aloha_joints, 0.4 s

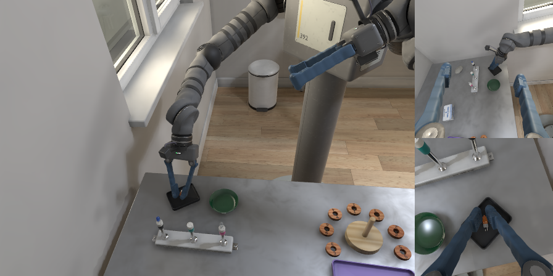R joints 65 6 -70 58 -143 71 -13, 715 59 840, 38 33 -86, 66 -75 0, 8. L joints 45 65 -2 141 -127 98 -26, 451 236 1236, 73 -46 -50, -66 -64 -38, 124. Camera 897 621 1583, -35 -65 -67, -83 55 -9
[0.794, 1.126, -0.032, 2.468, -2.215, 1.702, -0.451, 1.00, 1.130, 0.108, -1.219, 1.020, -2.500, 1.237, -0.219, 0.06]

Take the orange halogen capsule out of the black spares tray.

[0.794, 1.126, -0.032, 2.468, -2.216, 1.702, -0.451, 1.00, 1.145, 0.115, -1.221, 1.035, -2.494, 1.256, -0.219, 0.00]
